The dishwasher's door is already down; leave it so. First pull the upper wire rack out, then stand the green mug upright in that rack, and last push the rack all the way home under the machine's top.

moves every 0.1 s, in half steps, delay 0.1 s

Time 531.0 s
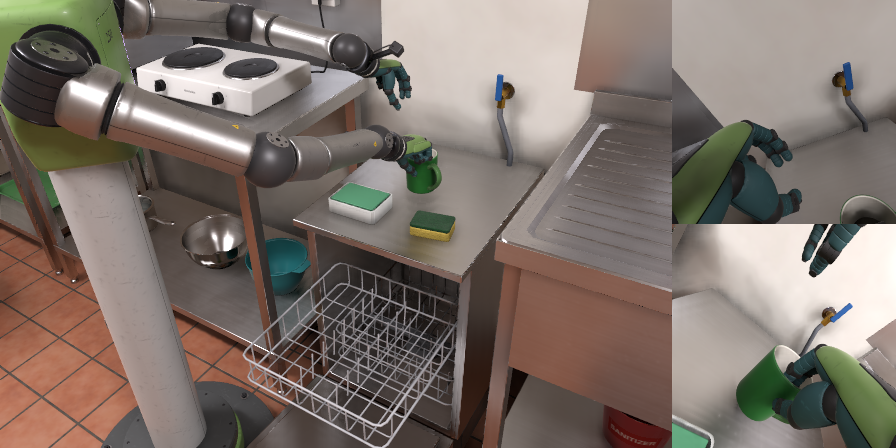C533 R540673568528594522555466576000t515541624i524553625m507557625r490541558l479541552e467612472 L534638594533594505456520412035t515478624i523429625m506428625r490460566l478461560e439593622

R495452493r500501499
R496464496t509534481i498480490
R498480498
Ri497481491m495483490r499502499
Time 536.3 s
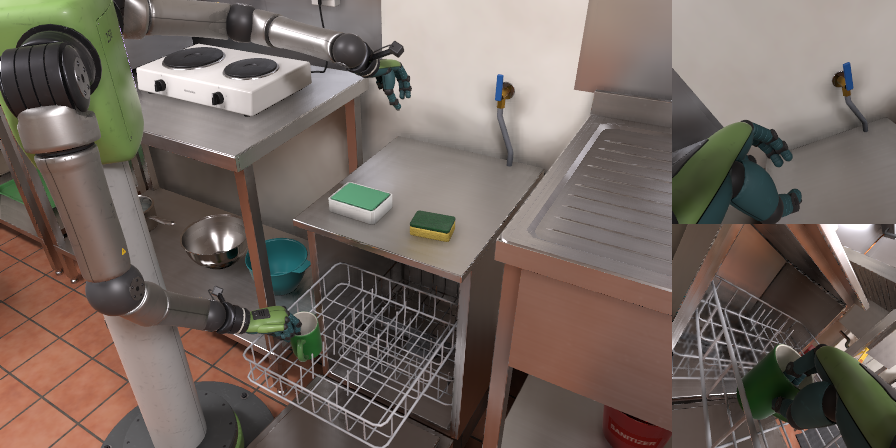C533 R457753510536593509588463528000t516541624i525553625m508556624r490543556l478542551e398654446 L534638594533594505456520412035t515478624i523429625m506428625r490460566l478461560e439593622

hold
Rt513531484i495482491m497484491
Rt506514495i498492497m498493497
R500496500t500499500i501500500m502500500
Ri502499499m505504501
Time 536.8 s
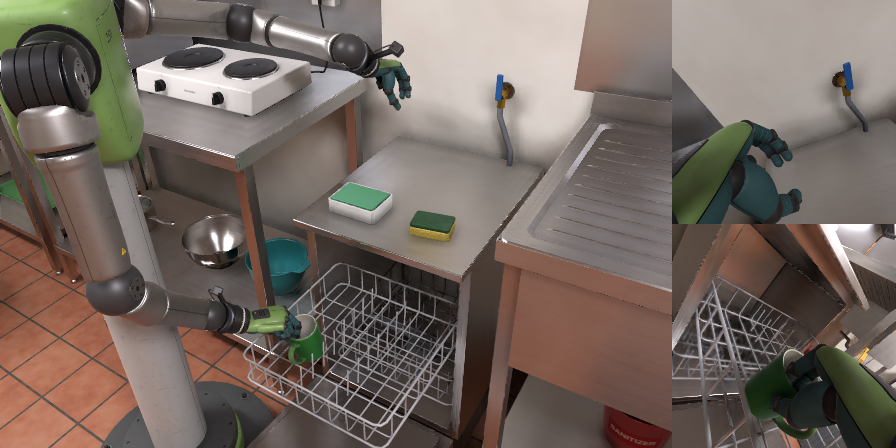C533 R457753510536593509588463528000t519540625i524556626m505553623r490543556l478542551e398654446 L534638594533594505456520412035t515478624i523429625m506428625r490460566l478461560e439593622

R500496500t497500499i500500499m502504500
R498494498t499500499i500502500m501502499
R500478498t500497499i500505500m500503499
R500460498t499489499i500510500m500510500r500499502l500499501
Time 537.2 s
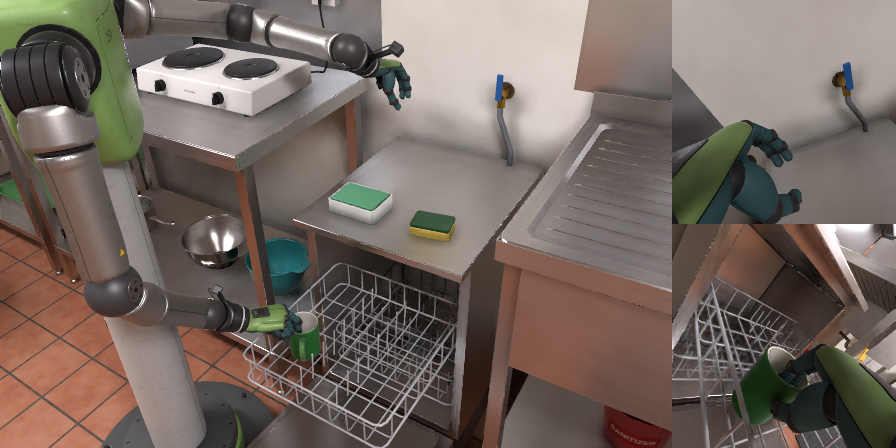C533 R457752510536593509588463528006t516537624i525556625m509560624r490543556l478542551e398654445 L534638594533594505456520412035t515478624i523429625m506428625r490460566l478461560e439593622

R495448493500500502500t499482499i499514500m498515501r500498506l500498505
R487446487498498502500t499487500m498511501r500498504l500499504
R469460469495494506500t500494500m498503500r500498506l501499506
R451478449495490508500t500499501i500503500m499499500r500499505
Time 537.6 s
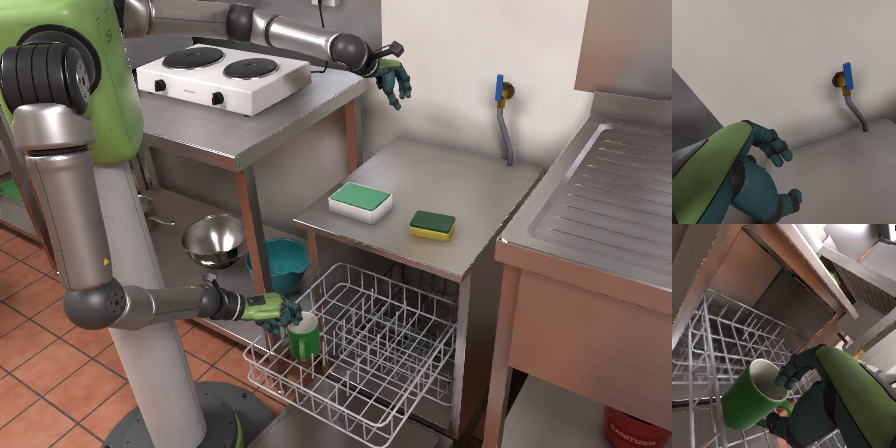C533 R455741508535593509589464530035t515522624i524570625m507574625r490541560l478540555e393652435 L534638594533594505456520412035t515478624i523429625m506428625r490460566l478461560e439593622

R436488433495486512500t500494500i500507500m500504500r500499505l501499504
R429492428493484513500t500489500i500512500m500511500r500500502e486460416
R425494424493484513500t500487500i500514500m500513500r500500501
R427496424493484513500
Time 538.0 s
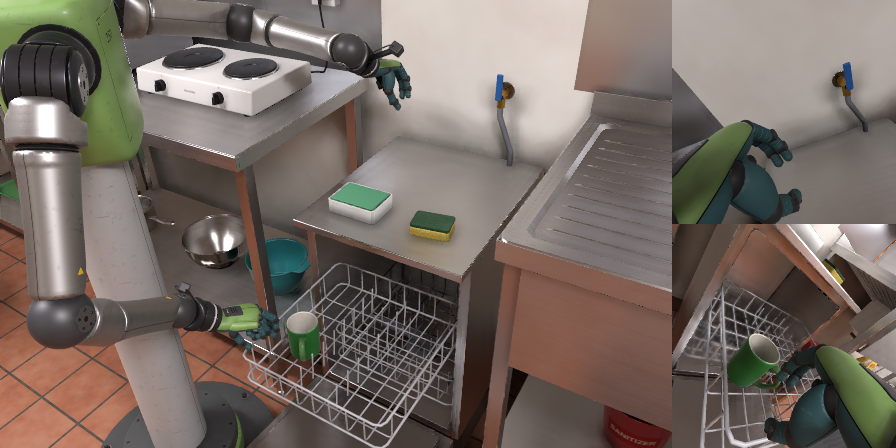C533 R440738493525597507588474541051t515514624i524580625m506580625r490540566l479539559e389645418 L534638594533594505456520412035t515478624i523429625m506428625r490460566l478461560e439593622

R429498428493484513500
R436504435493486511500
R453522453495490510500
R471544471497494506500
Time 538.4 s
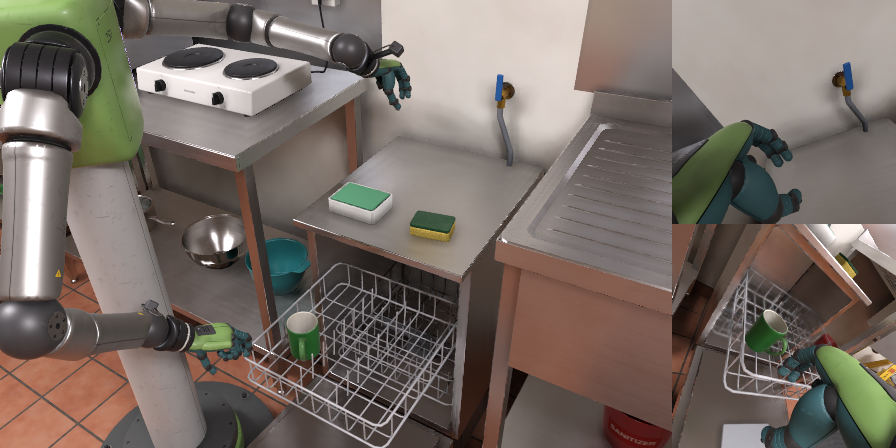C533 R425739478516599504584485551064t515507624i524587625m506586625r490540566l479539559e386635404 L534638594533594505456520412035t515478624i523429625m506428625r490460566l478461560e439593622

R487562489e505522527
R498568498
R502562502
R500548502
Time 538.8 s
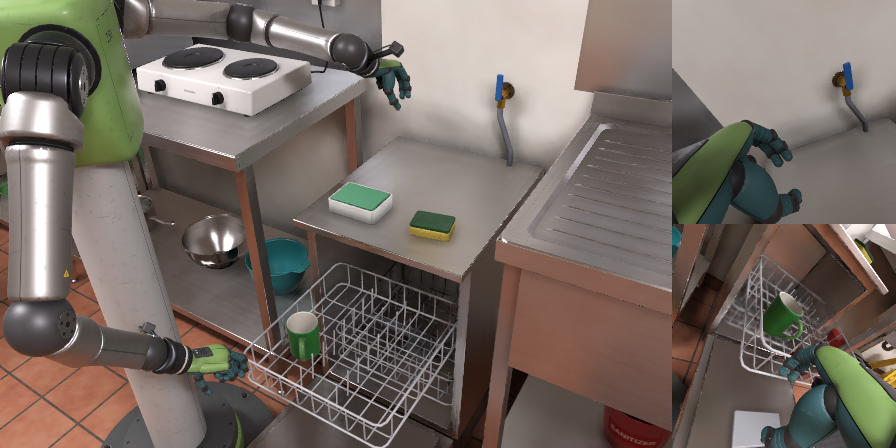C533 R423752475514599503584486553064t515507624i524587625m506586625r490540566l479539559e387639409 L534638594533594505456520412035t515478624i523429625m506428625r490460566l478461560e439593622

R498526500
R500508500
hold
hold
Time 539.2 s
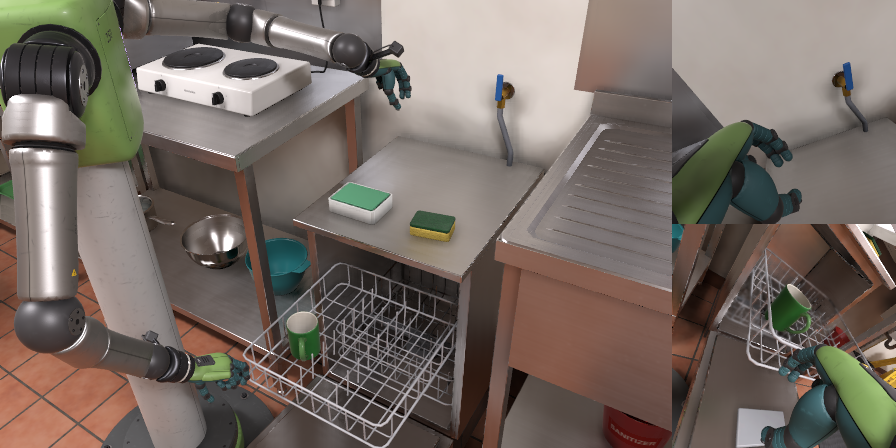C533 R423757476514599503584486553064t515507624i524587625m506586625r490540566l479539559e387642413 L534638594533594505456520412035t515478624i523429625m506428625r490460566l478461560e439593622

R509500507502496502500t500498500i500502500m500502500
R520500518504494504500t500492500i500507500m500508500
R533498533505490507500t500487500i500512500m500513500
R543498549507486509500t500484499i500514500m500516500
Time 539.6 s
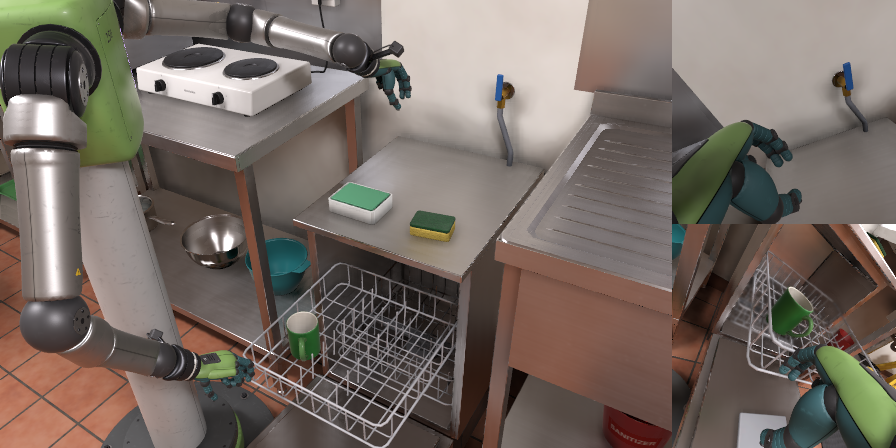C533 R425757478512599506582487555074t515503624i524591625m506591625r490540566l479539559e389643414 L534638594533594505456520412035t515478624i523429625m506428625r490460566l478461560e439593622

R554498562509484511500t500488499i500512499m500515500
R563496571509484511500i500509498m500513499
R565496577509484511500i500507498m500509499
R566496581507484511500e576512546
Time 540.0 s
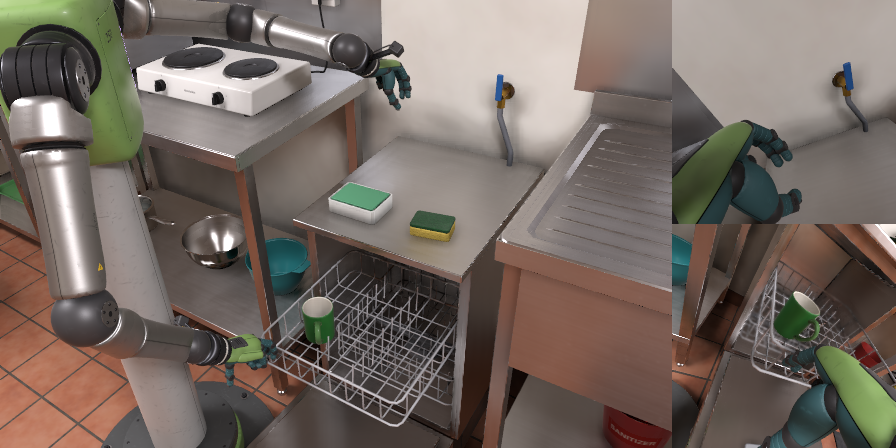C533 R437757492503599513576490564096t515488623i524605625m506606626r490540566l479539559e398645419 L534638594533594505456520412035t515478624i523429625m506428625r490460566l478461560e439593622

R564496583505486511500e591506551
R562496583503488508500i500499500e596502560
R560498582499490506500i500498501m501502499
R560498582497492506500m501501499
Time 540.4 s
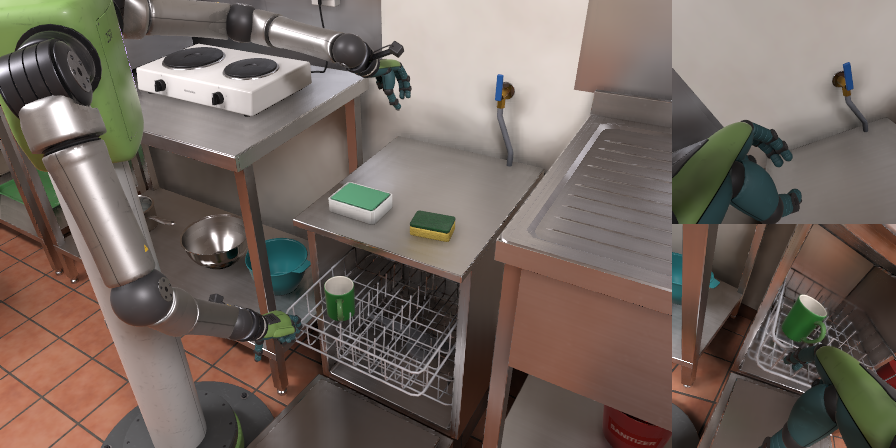C533 R451756511495599516570492571096t515488623i524607624m506609625r490540566l479539559e416647431 L534638594533594505456520412035t515478624i523429625m506428625r490460566l478461560e439593622

R560498586496494504500
R558500586494496503500m501500500
R552500578492498501500m501500500
R545498569492500499500m501500500
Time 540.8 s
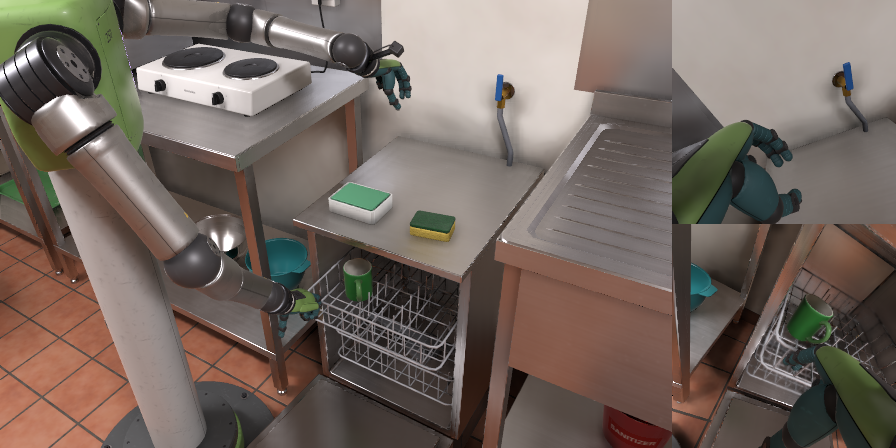C533 R464755529491599512568497573096t515488623i524606624m507608625r490540566l479539559e433645450 L534638594533594505456520412035t515478624i523429625m506428625r490460566l478461560e439593622

R538500562492502499500m500499500
R536500560492502499500m499499500
R529498547492502497500
R523496534
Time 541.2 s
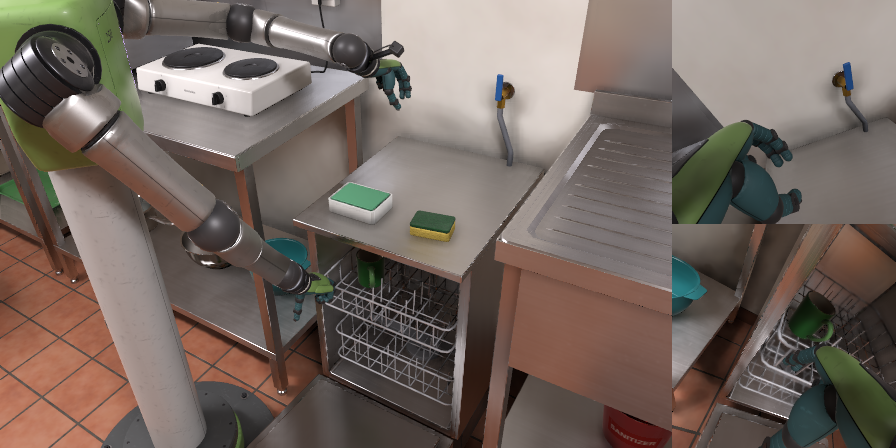C533 R472755543493599507569500573096t515488623i524606624m506606625r490540566l479539559e438642471 L534638594533594505456520412035t515478624i523429625m506428625r490460566l478461560e439593622

R514496524496502500500
R510496519
R510494519
R510494517496500498500
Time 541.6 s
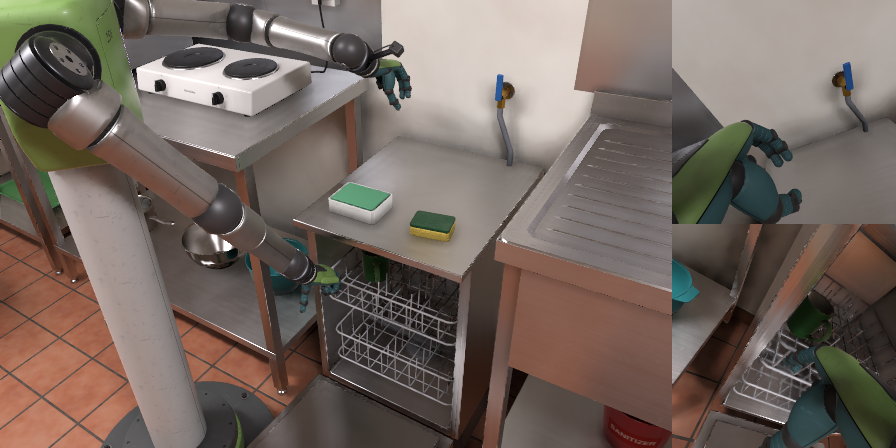C533 R476754548494600505570501572096t515488623i524606624m506606625r490540566l479539559e438639481 L534638594533594505456520412035t515478624i523429625m506428625r490460566l478461560e439593622

R510496517m501501500
R510496517498502500500
R505496511
hold
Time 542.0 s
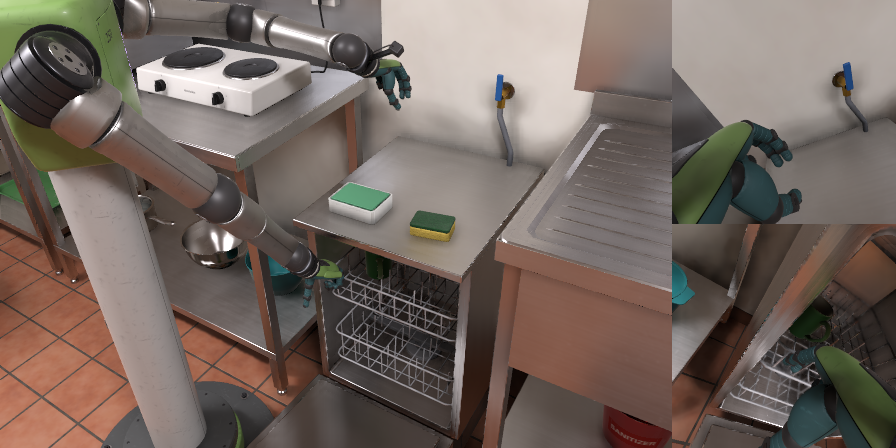C533 R478753551494600503570502571096t515488623i524606624m506603626r490540566l479539559e437638488 L534638594533594505456520412035t515478624i523429625m506428625r490460566l478461560e439593622

Rm501505499
hold
R500500500m501506499
R491496487
R483490474m500507498
R474478459496500502500m500501499e547490410
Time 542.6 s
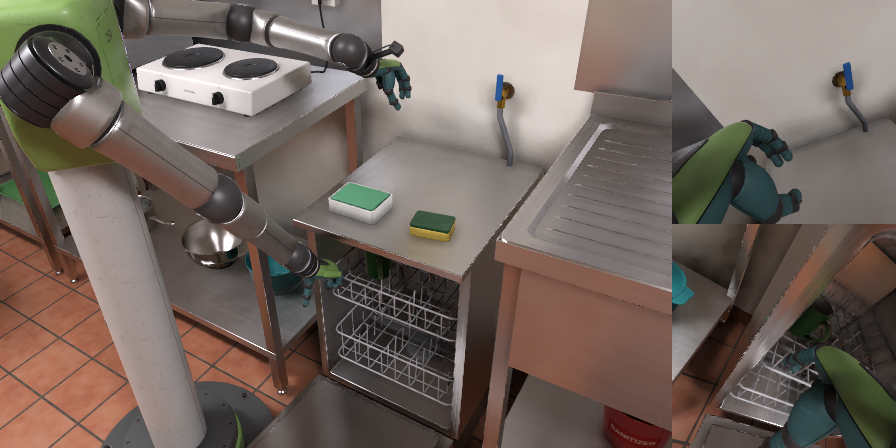C533 R477752551494600503570502571096t515488623i524606624m507607626r490540566l479539559e439637485 L534638594533594505456520412035t515478624i523429625m506428625r490460566l478461560e439593622

R465466450494502503500m499498500e554480405
R461454444491502505500e555466415
R459448444487502507500e546466420
R461444448487502509500e535466429
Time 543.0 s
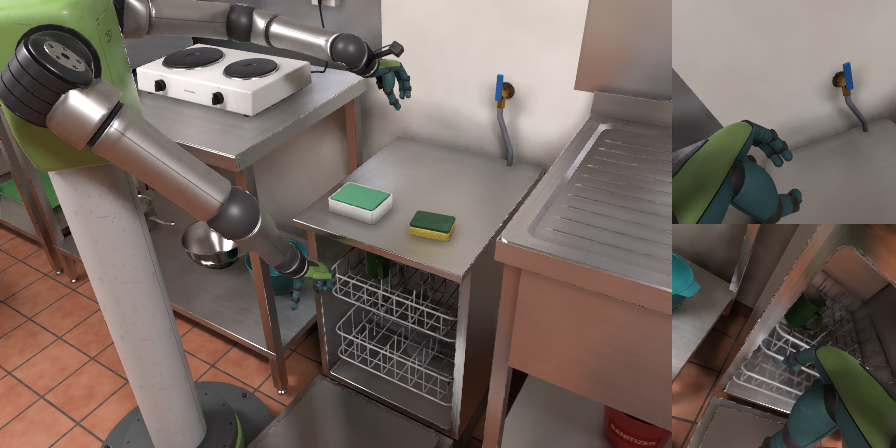C533 R470746540493600499571506570096t515488623i524606624m506607625r490540566l479539559e450633466 L534638594533594505456520412035t515478624i523429625m506428625r490460566l478461560e439593622

R461446450487502509500
R470458461489502507500
R479470474491500505500
R487484485
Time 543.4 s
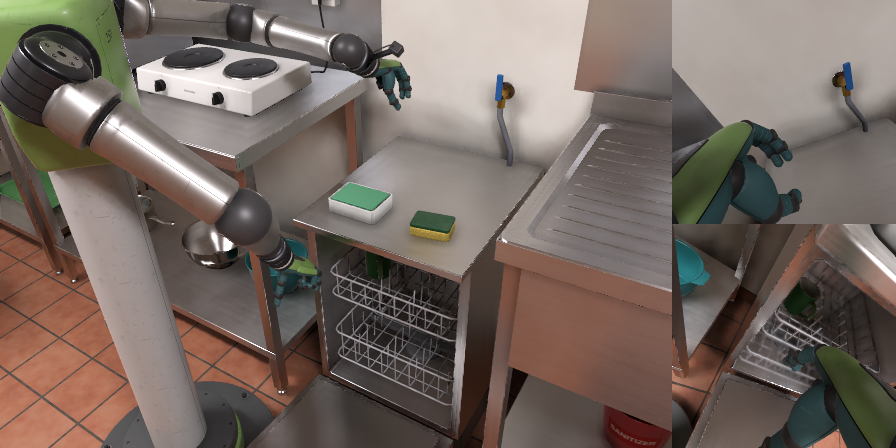C533 R462734529488599490572516568096t515488623i524606624m506607625r490540566l479539559e457626453 L534638594533594505456520412035t515478624i523429625m506428625r490460566l478461560e439593622

hold
hold
hold
hold
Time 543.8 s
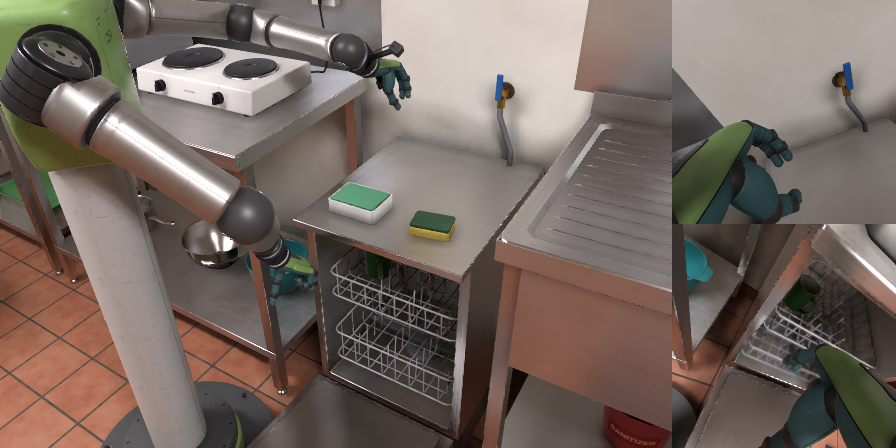C533 R461732527487598488571518568096t515488623i524606624m506607625r490540566l479539559e458625451 L534638594533594505456520412035t515478624i523429625m506428625r490460566l478461560e439593622

hold
hold
hold
hold
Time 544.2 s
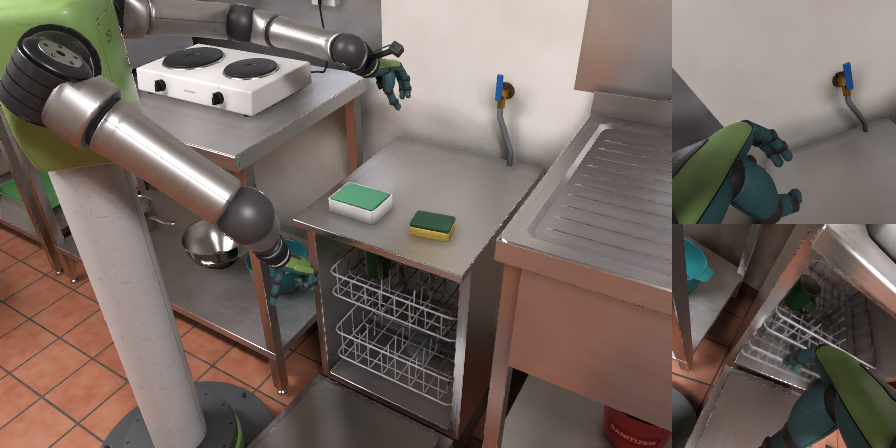C533 R461732527486598488571518568096t515488623i524606624m506607625r490540566l479539559e458625451 L534638594533594505456520412035t515478624i523429625m506428625r490460566l478461560e439593622

hold
hold
hold
hold
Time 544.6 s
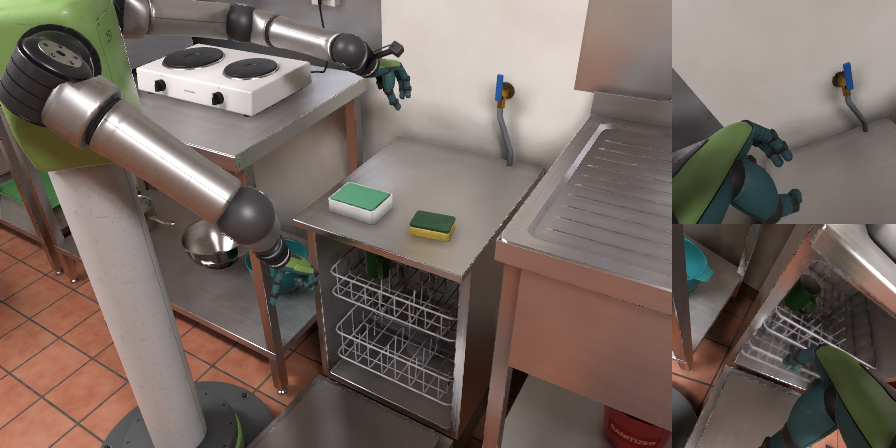C533 R461732527486598488571518568096t515488623i524606624m506607625r490540566l479539559e458625451 L534638594533594505456520412035t515478624i523429625m506428625r490460566l478461560e439593622

done
